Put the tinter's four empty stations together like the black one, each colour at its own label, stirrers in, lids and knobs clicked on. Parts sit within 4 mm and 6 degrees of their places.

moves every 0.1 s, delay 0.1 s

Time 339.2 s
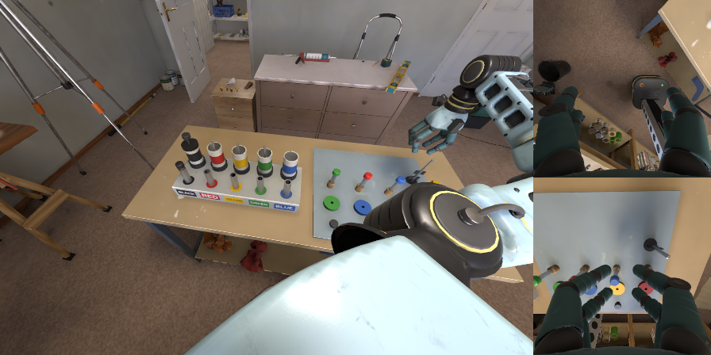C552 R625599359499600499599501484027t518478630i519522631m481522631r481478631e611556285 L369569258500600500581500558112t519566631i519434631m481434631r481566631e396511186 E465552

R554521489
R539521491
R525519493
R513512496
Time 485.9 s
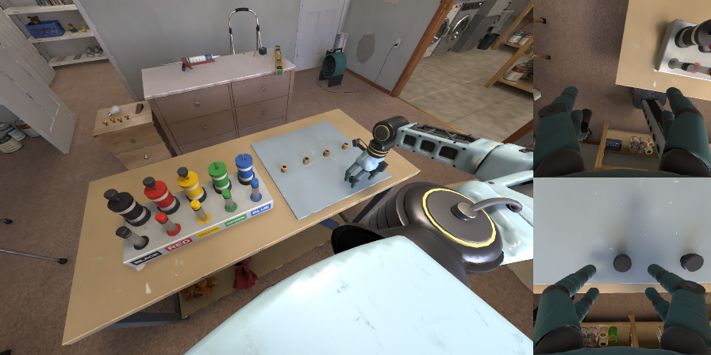C552 R588636354501600500590499543067t518458631i519542631m481542631r481458631e611556285 L369568258500600500581500558112t519566631i519434631m481434631r481566631e396510186 E465552

hold
hold
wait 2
R498499499
hold
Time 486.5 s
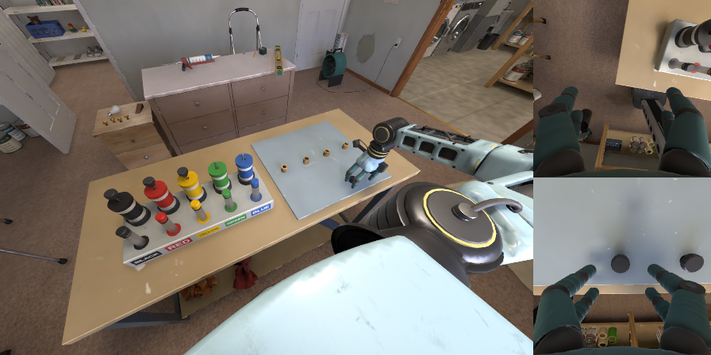C552 R588636354501600500590499543067t518458631i519542631m481542631r481458631e611556285 L369568258500600500581500558112t519566631i519434631m481434631r481566631e396510186 E465552

R498499498
hold
hold
hold
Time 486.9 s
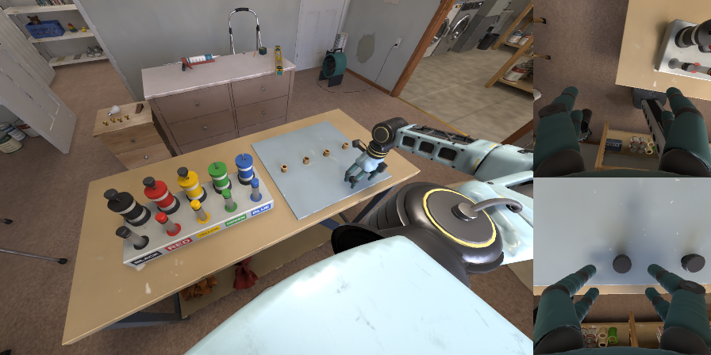C552 R588636354501600500590499543067t518458631i519542631m481542631r481458631e611556285 L369568258500600500581500558112t519566631i519434631m481434631r481566631e396510186 E465552

R500506499t500505500i500494500m500494500r500505500
R500512499t500511500i500488500m500488500r500511500
R500515499t500511500m500488500r500512500
R500513500t500512500i500488500m500488500r500512500
Rt500512500i500488500m500488500r500512500
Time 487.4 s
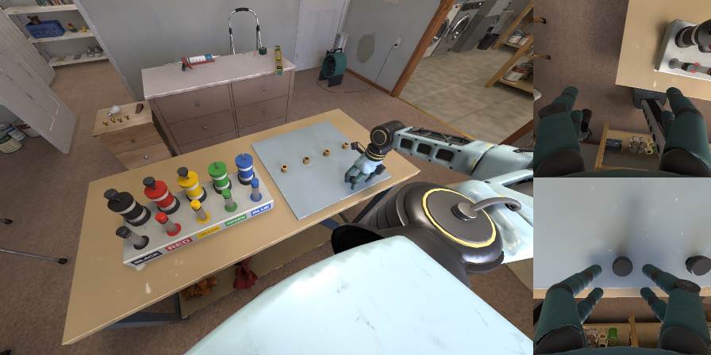C552 R588639354501600500590499543049t518467632i519533631m481533631r481466631e611556287 L369568258500600500581500558112t519566631i519434631m481434631r481566631e396510186 E465552

R501503499t500513500i500487500m500487500r500513500
Rt500506500i500492500m500492500r500512500
Rt500506500i500494500m500494500r500506500
Rt500505498i500494498m500496498r500504498
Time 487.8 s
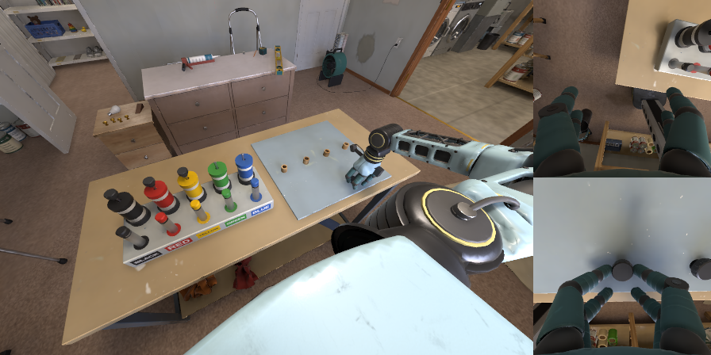C552 R588641354501600500590499543025t518480632i519521632m481519631r481480632e611556287 L369568258500600500581500558112t519566631i519434631m481434631r481566631e396510186 E465552

Rt500510496i500485494m500488495r500510495
Rt500515494i500477491m500481492r500518492
R499498499t500516494i500475489m500482492r500518492
R497488499t500516494i500474489
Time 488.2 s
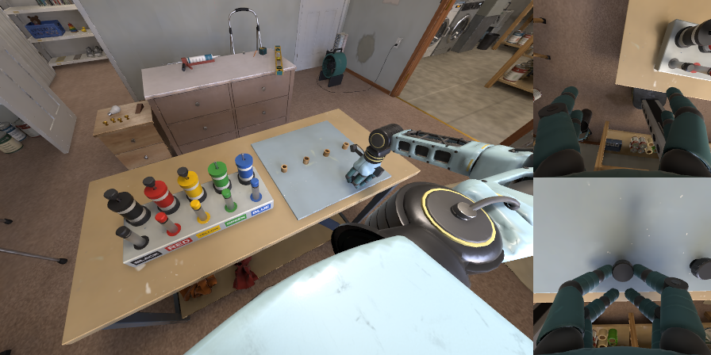C552 R588642354501600500590499543022t518482631i519520631m481508627r481491627e611556287 L369568258500600500581500558112t519566631i519434631m481434631r481566631e396510186 E465552

R493477498t500514495i500478491m500494497r500506497
R480468496t500509497i500485494m500500501r500500501
R466464493t500508498i500486496m500501501r500499501
R454464492t500510497i500483494m500499499r500501499e498501506
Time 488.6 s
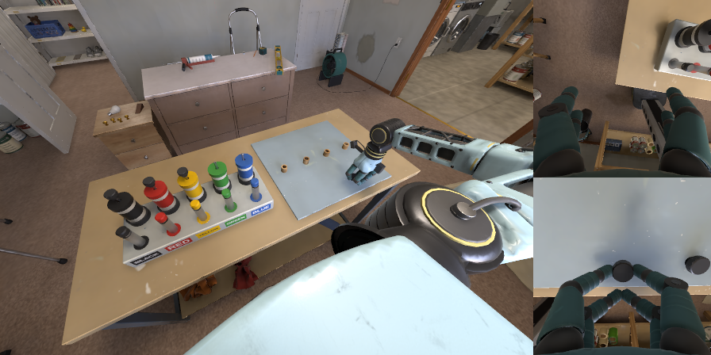C552 R585636354501600501590499543022t518482631i519520631m481506627r481493627e611556286 L369568258500600500581500558112t519566631i519434631m481434631r481566631e396510186 E465552

R447465491t500512496i500481493m500495498r500505498e497501511
R443467491t500513495i500479492m500493497r500507497e495503517
R442469490t500515494i500476490m500492496r500508496
R441471490t500516494i500474489m500490495r500510495
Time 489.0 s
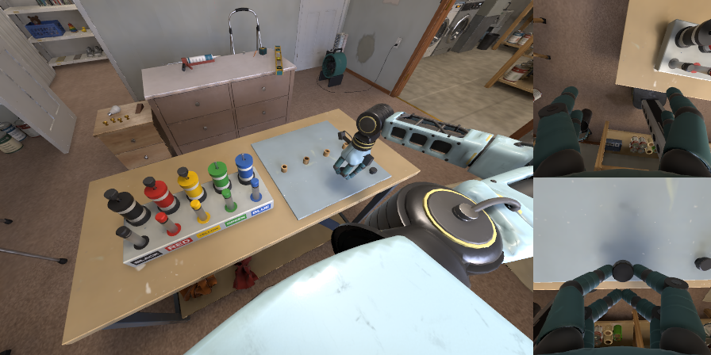C552 R568624351501600501590498543022t518482631i519520631m481506627r481493627e611556289 L369569258500600500581500558112t519566631i519434631m481434631r481566631e396510186 E465552

R440471490
R440472490
R440474490
R440475490
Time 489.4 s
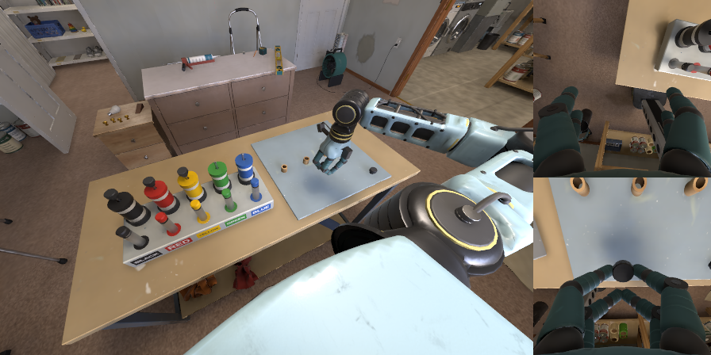C552 R548613348502600501590498543021t518483631i519520631m481505627r481494627e606555299 L369568258500600500581500558112t519566631i519434631m481434631r481566631e396510186 E465552

R439476490
R439476490
R439477489
R438477489
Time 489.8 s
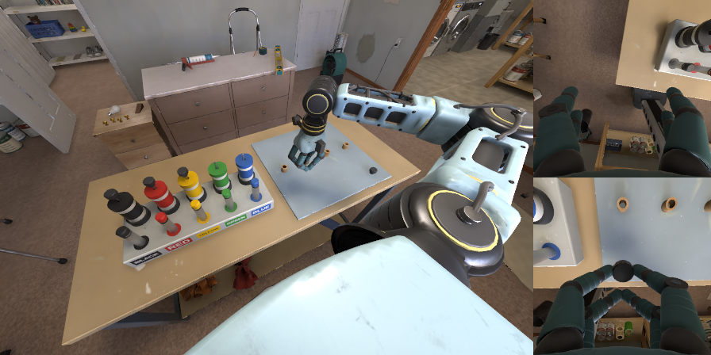C552 R530606345502600501590498543021t518483631i519520631m481505627r481494627e596552314 L369568258500600500581500558112t519566631i519434631m481434631r481566631e397510186 E465552

R438478489e452485537
R438479490e449482533
R438481490500500501500
R438482490
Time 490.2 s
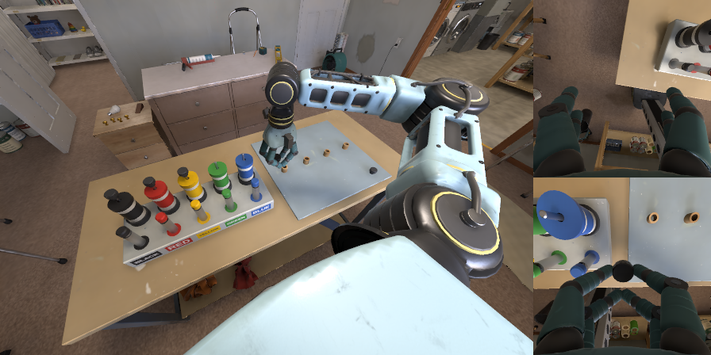C552 R506598342502600500590498543021t518483631i519520631m481505627r481494627e580548328 L369568257500600500581500558112t519566631i519434631m481434631r481566631e397510186 E465552

R437483489
R437485489
R437488489
R442494490
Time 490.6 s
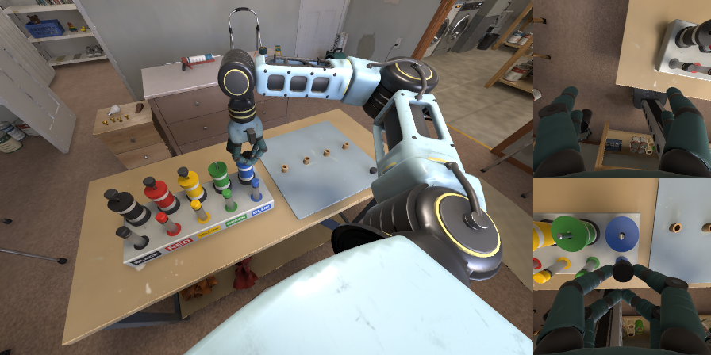C552 R487592339502600500590498543021t518483631i519520631m481505627r481494627e559543335 L370568257500600500581500558112t519566631i519434631m481434631r481566631e397510186 E465552

R449500492
R465507495e465500500
R480512497e481500499
R493511499e493503500
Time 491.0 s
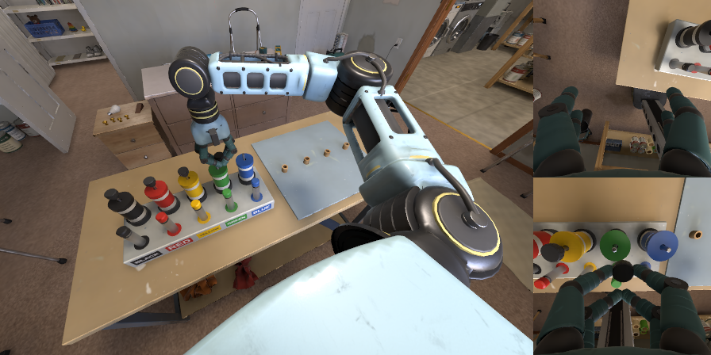C552 R466591335502600500590498543021t518483631i519520631m481505627r481494627e542541336 L370569257500600500581500558112t519566631i519434631m481434631r481566631e397510186 E465552

Re498502500
Rt500510497i500480493m500497499r500503499
Rt500507498i500486495m500503501r500498501
Rm500502501r500498501
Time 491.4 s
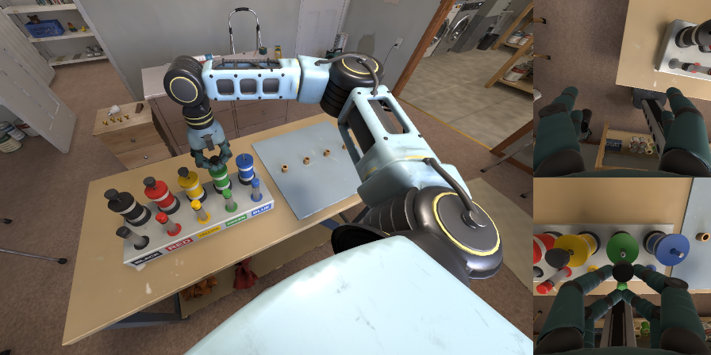C552 R463594335501600500590499543022t518482631i519520631m481506627r481494627e540542336 L370569257500600500581500558112t519566631i519434631m481434631r481566631e397510185 E465552

hold
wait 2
R503500500
hold
hold
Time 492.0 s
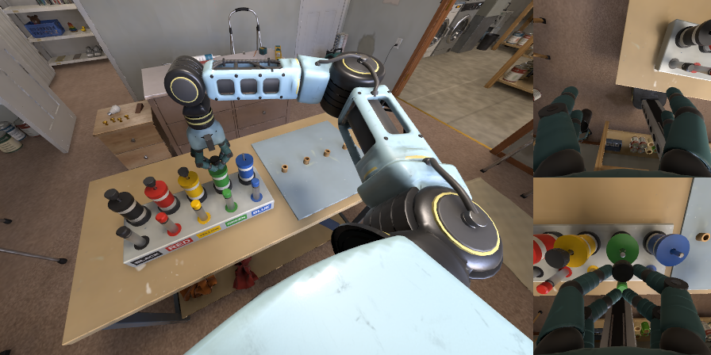C552 R464594335501600500590499543022t518482631i519520631m481508628r481492628e540542336 L370569257500600500581500558112t519566631i519434631m481434631r481566631e397510185 E465552

R502499500
hold
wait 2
R501500501
R499501503
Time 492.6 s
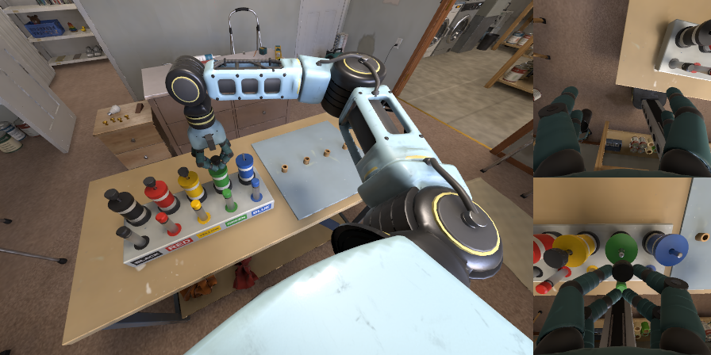C552 R464594335501600500590499543022t518482631i519520631m481508628r481492628e540542336 L370569257500600500581500558112t519566631i519434631m481434631r481566631e397510185 E465552

R498501504
R498501505
R498501505
R498502506
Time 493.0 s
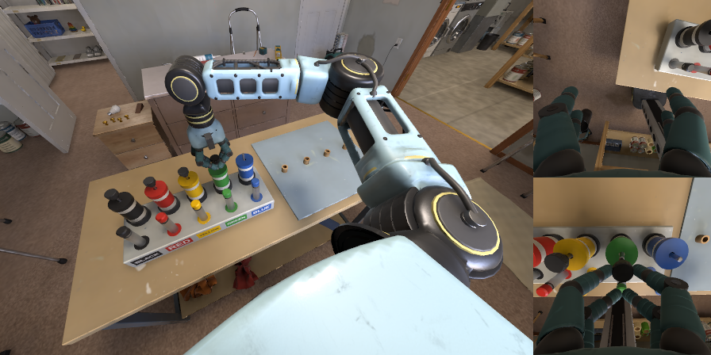C552 R463594337501600500590499543022t518482631i519520631m481508628r481492628e539542336 L370569257500600500581500558112t519566631i519434631m481434631r481566631e397510185 E465552

R499502505
R500504503
R500505501
R501506500
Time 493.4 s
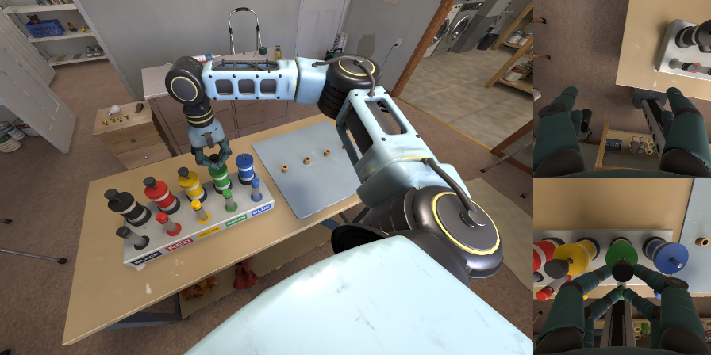C552 R462596338501600500590499543022t518482631i519520631m481508628r481492628e539543336 L370569257500600500581500558112t519566631i519434631m481434631r481566631e397510185 E465552

R501507499
hold
hold
hold
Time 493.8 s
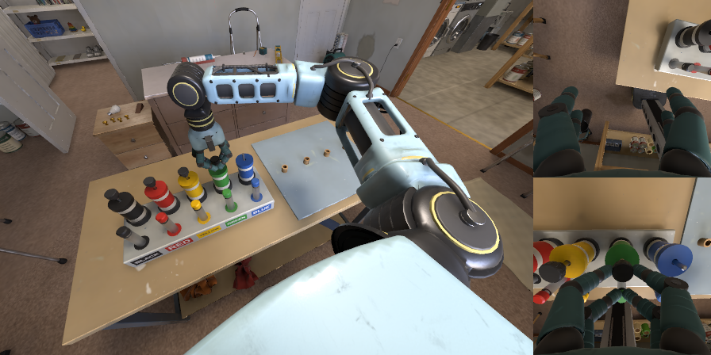C552 R462598338501600500590499543022t518482631i519520631m481508628r481492628e539544336 L370569257500600500581500558112t519566631i519434631m481434631r481566631e397510185 E465552

hold
R501500500t500505499i500491497
R501501500t500501500i500498500
Rt500499500i500502500m500502500r500498500
R501499499t500497499i500504499m500504500r500496500
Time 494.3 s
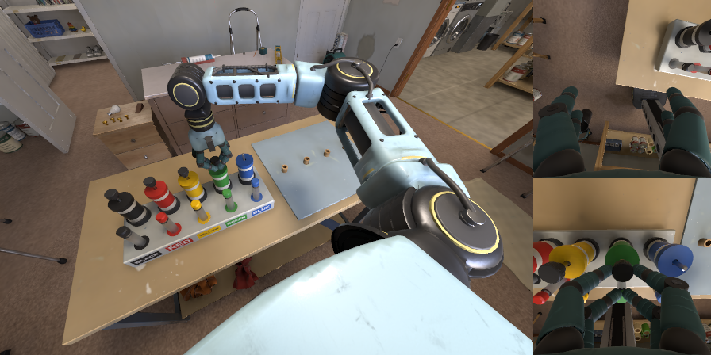C552 R462598339501600500590499543024t518481632i519521632m481508628r481492628e538544336 L370569257500600500581500558112t519566631i519434631m481434631r481566631e397510185 E465552

Rt500494500i500506500m500510501r500490501
R502496499t500493500i500506500m500513502r500488502
R502490499t500497500i500501500m500512502r500489502
R502484500m500508502r500492502
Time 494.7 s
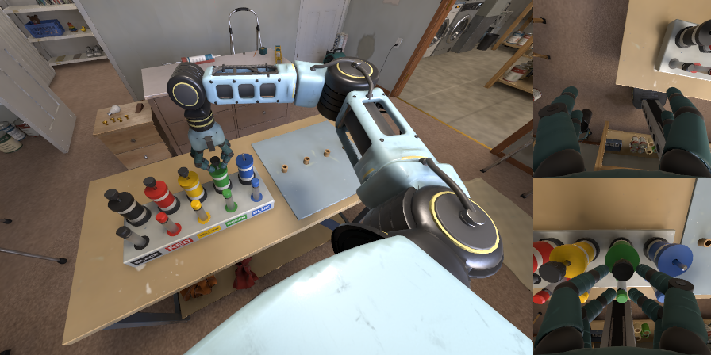C552 R462597338501600500590499543036t518474631i519527631m481518629r481482629e538544336 L370569257500600500581500558112t519566631i519434631m481434631r481566631e397510185 E465552

R501486500m500505501
Rr500497501
hold
hold
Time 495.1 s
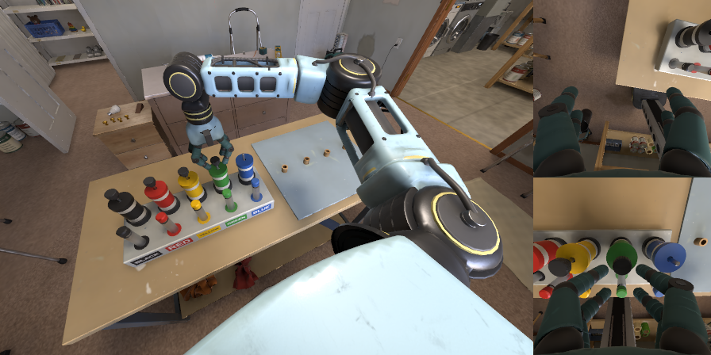C552 R462594339501600500590499543035t518475631i519526631m481524631r481476631e538542336 L370569257500600500581500558112t519566631i519434631m481434631r481566631e397510186 E465552

hold
R502499499t500505500i500495500m500496500r500505500
R503498499
R503498499t500505500i500495500m500496500r500505500
Rt500505500i500495500m500496500r500505500
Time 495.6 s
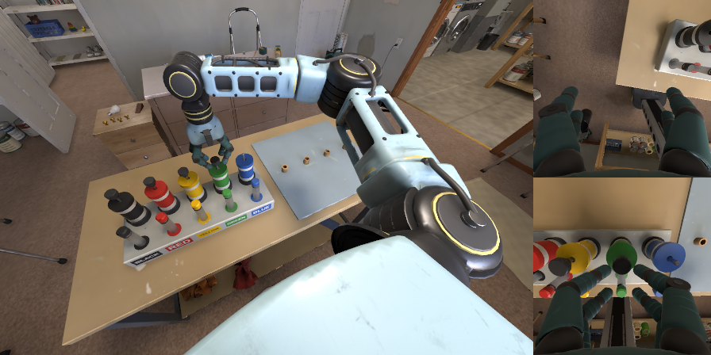C552 R462593338501600500590499543027t518479631i519522631m481521631r481479631e539542336 L370569257500600500581500558112t519566631i519434631m481434631r481566631e397510185 E465552

Rt500505500i500495500m500496501r500505500
Rt500505500i500495500m500496501r500505500
Rt500505500i500495500m500496500r500505500
Rt500505500i500495500m500494500r500505500
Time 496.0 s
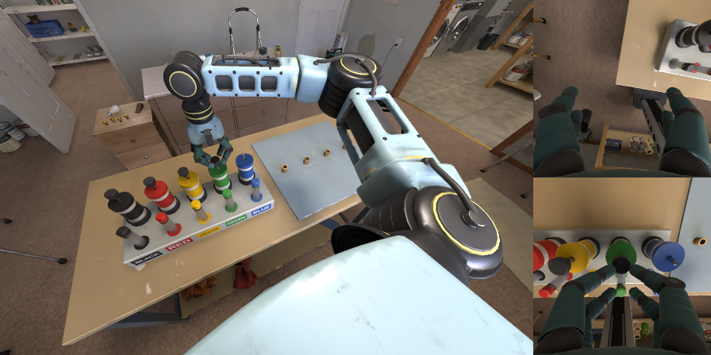C552 R463593338501600500590499543015t518485631i519516631m481517631r481485631e539542336 L370569257500600500581500558112t519566631i519434631m481434631r481566631e397510185 E465552

R501501499t500505500i500495500m500494500r500505500
R501503499t500505500i500495500m500495500r500505500
R501505499t500505500i500495500m500494500r500505500
R502506499t500505500i500495500m500494500r500505500
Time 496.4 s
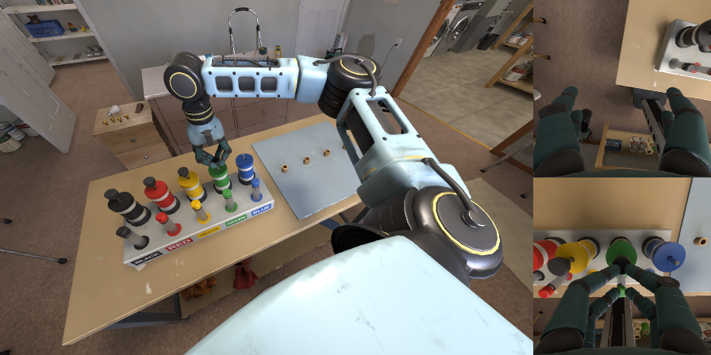C552 R463594338501600500590499543003t518491631i519511631m481511631r481491631e539542336 L370569257500600500581500558112t519566631i519434631m481434631r481566631e397510185 E465552

R502507500t500504500i500495500m500494500r500505500
R502508500t500503499i500494498m500495498r500505498
R501510500t500510495i500485493m500486493r500514493
R501512500t500514493i500478488m500479488r500521488
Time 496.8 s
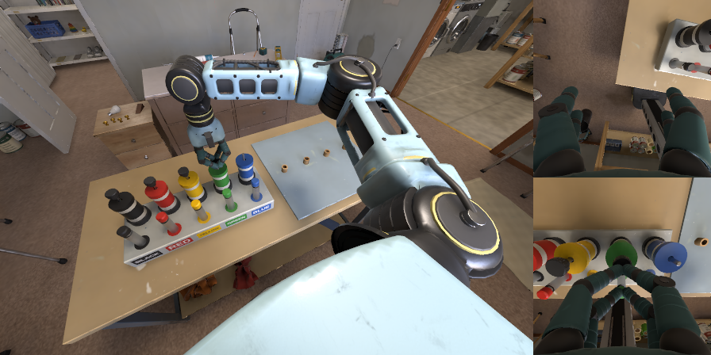C552 R462595339500600501590499543000t518495631i519507631m481507631r481494631e539543337 L370569257500600500581500558112t519566631i519434631m481434631r481566631e397510186 E465552

R501514501t500515493i500478488m500478487r500522487
R502515501t500514493
R502517501
R501500501499500499500
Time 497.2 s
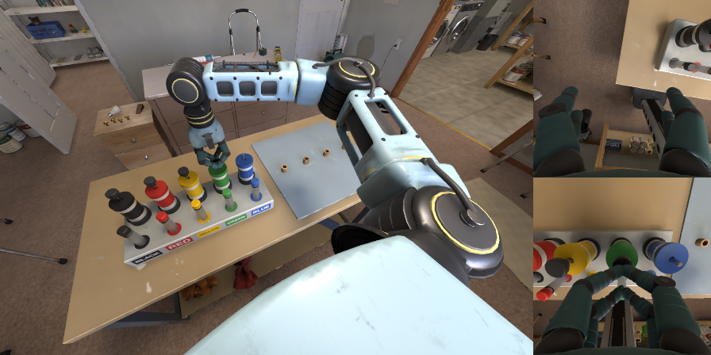C552 R462595339500600502590499543000t518496630i519506630m481506631r481495631e538543338 L369569258500600500581500558112t519566631i519434631m481434631r481566631e396510187 E465552

hold
hold
R502501500
hold
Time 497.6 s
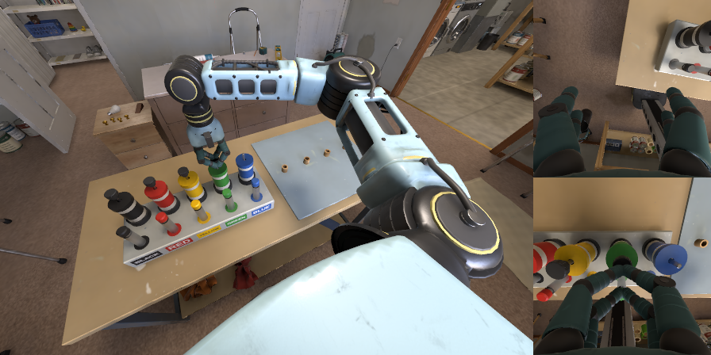C552 R462595339501600502590499543000t518496630i519506630m481506631r481495631e539543336 L369569258500600500581500558112t519566631i519434631m481434631r481566631e397510186 E465552

hold
hold
R505490500499500500500t500511495i500482490m500482490r500518490
R512480501t500494500i500500498m500501498r500499498
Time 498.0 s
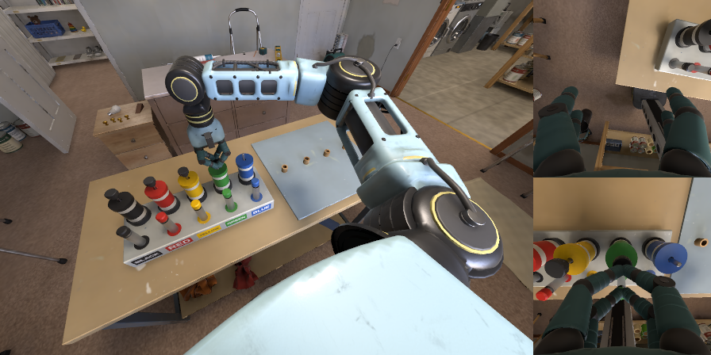C552 R462595339501600502590499543000t518496630i519506630m481506631r481495631e539543337 L370569257500600500581500558112t519566631i519434631m481434631r481566631e397510186 E465552

R529477504499500500500t500472501i500525501m500525501r500474501
R546482507t500464501i500535501m500535501r500464501
R559492510
R565500511m500518499r500482499e559503493
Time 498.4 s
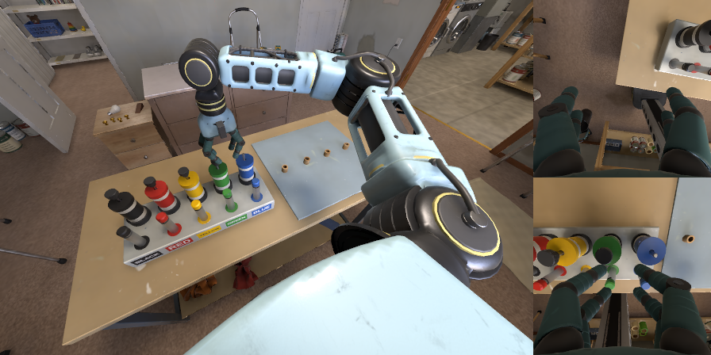C552 R473588340500600501590499543047t518466632i519530632m481530632r481470632e547542337 L370569257500600500581500558112t519566631i519434631m481434631r481566631e397510185 E465552

R566506512
R566510511
R566512511
R566514510
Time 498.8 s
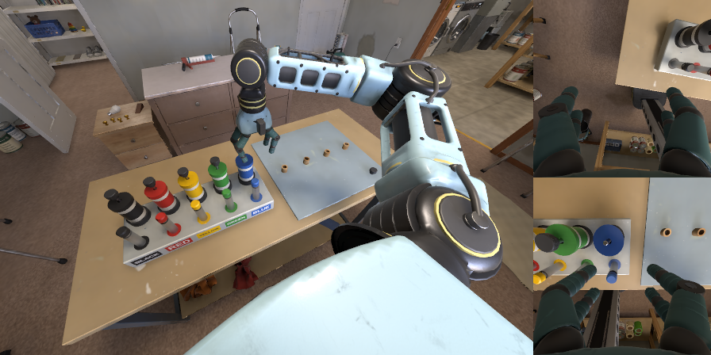C552 R494590344500600501590500543066t518459631i519541631m481541631r481459631e567544333 L370569257500600500581500558112t519566631i519434631m481434631r481566631e397510185 E465552

R566515510
R566516511
R566517511
R565518511
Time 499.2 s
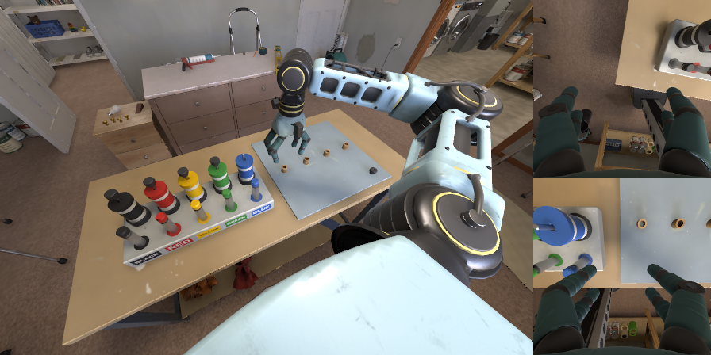C552 R517595348500600501590500543066t518459631i519541631m481542631r481459631e586549324 L369569257500600500581500558112t519566631i519434631m481434631r481566631e397510186 E465552

R564519510
R564519510
R564519510
R564520510e523508463
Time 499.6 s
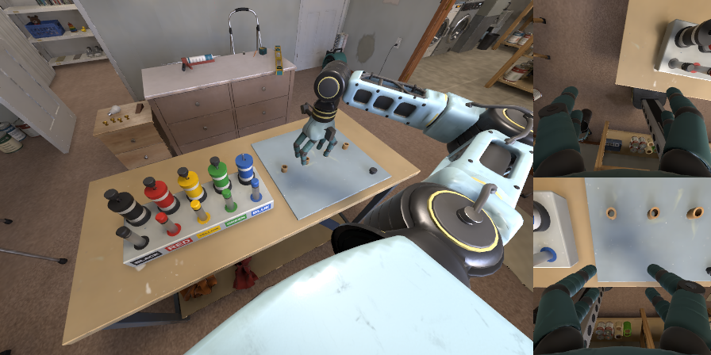C552 R538602352500600500590500543066t518459631i519541631m481542631r481458631e600553310 L369569257500600500581500558112t519566631i519434631m481434631r481566631e396510186 E465552

R563521510e518508466
R563521510e515508469
R563521510
R562522510
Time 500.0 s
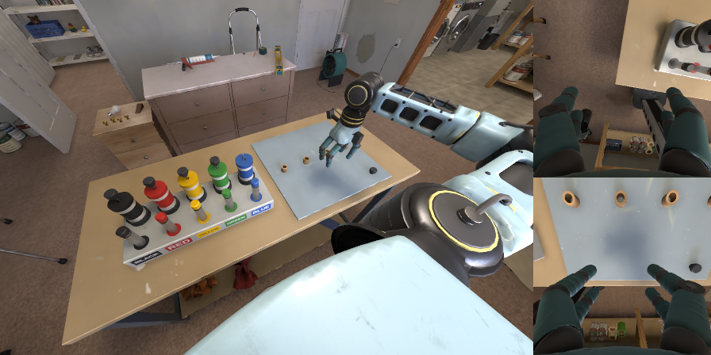C552 R560609356500600500590500543066t518459631i519541631m481542631r481458631e607555298 L369568258500600500581500558112t519566631i519434631m481434631r481566631e396510186 E465552

R562523510
R562524510
R562524511e503502490
R561525510e502503493
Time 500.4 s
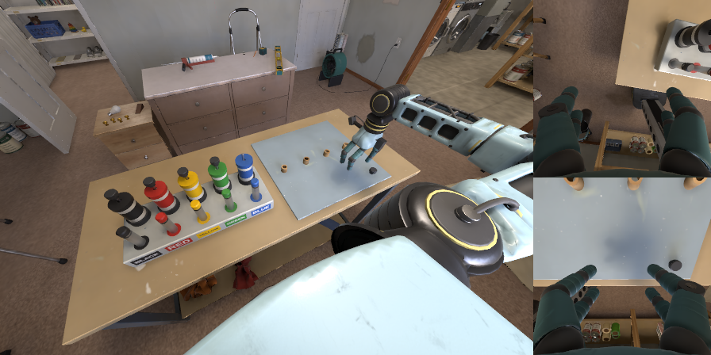C552 R581617360500600500590500543066t518459631i519541631m481542631r481458631e610556290 L369569258500600500581500558112t519566631i519434631m481434631r481566631e396510186 E465552

R560527510e500503500
R558528510e499502503
R553529509e497503509
R545528508
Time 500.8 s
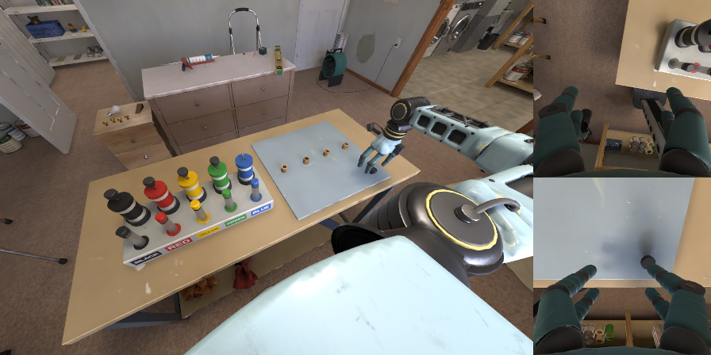C552 R602627364500600500590500543066t518459631i519541631m481542631r481458631e610556289 L369568258500600500581500558112t519566631i519434631m481434631r481566631e396510186 E465552

R532525506
R520520503
R509512502
hold
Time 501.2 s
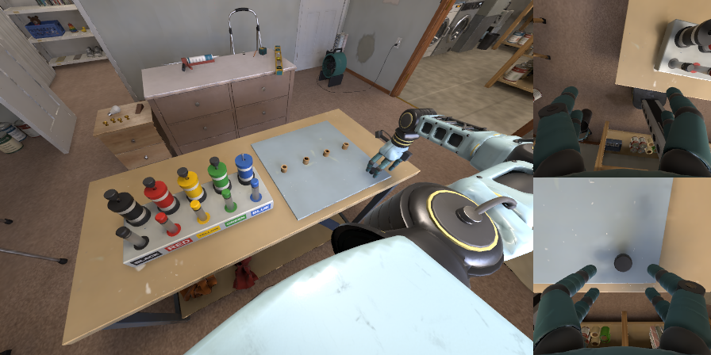C552 R613636366500600500590500543066t518459631i519541631m481542631r481458631e609557293 L369569258500600500581500558112t519566631i519434631m481434631r481566631e396510186 E465552

hold
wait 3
R499499498
R498499498
hold
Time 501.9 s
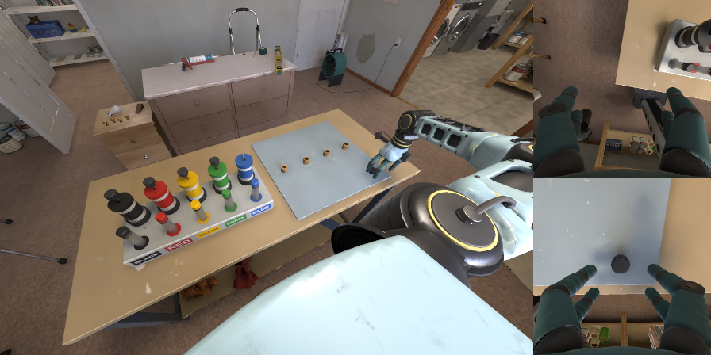C552 R613637366501600500590499543066t518459631i519541631m481542631r481458631e609557293 L369569258500600500581500558112t519566631i519434631m481434631r481566631e396510186 E465552

hold
hold
R499505499t500505500i500494500m500494500r500506500
R499512499t500511500i500488500m500488500r500512500
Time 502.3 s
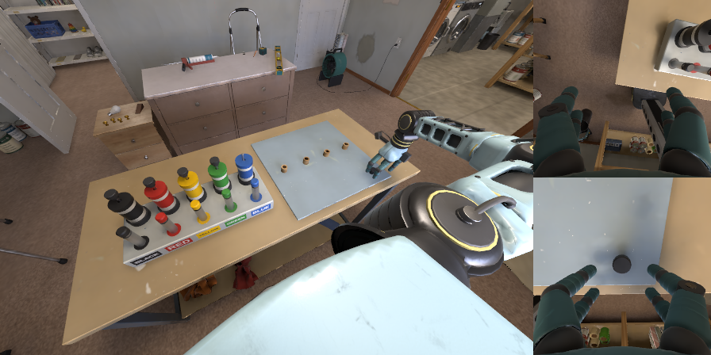C552 R613637366501600500590499543066t518459631i519541631m481542631r481459631e609557293 L369569258500600500581500558112t519566631i519434631m481434631r481566631e396510186 E465552

R499514499t500511500i500488500m500488500r500512500
R500512499t500512500i500488500m500488500r500512500
R500507499t500513500i500488500m500488500r500512500
Rt500513500i500487500m500488500r500512500
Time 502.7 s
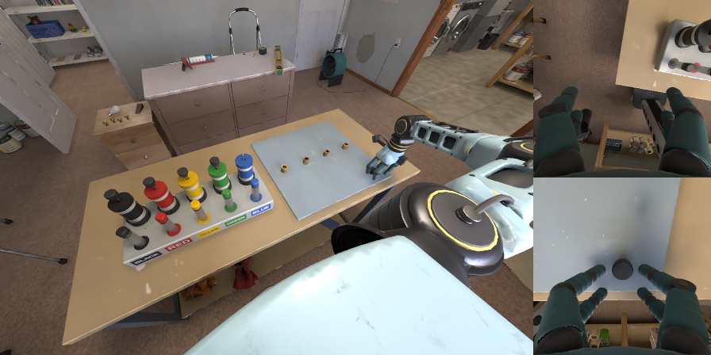C552 R612641366501600500590499543038t518473632i519527631m481528631r481472631e608558295 L369569258500600500581500558112t519566631i519434631m481434631r481566631e396510186 E465552

Rt500503499i500497499m500497499r500503499
Rt500507498i500490497m500490497r500510497
Rt500512495i500482493m500483494r500517494
Rt500516494i500476490m500478491r500521491
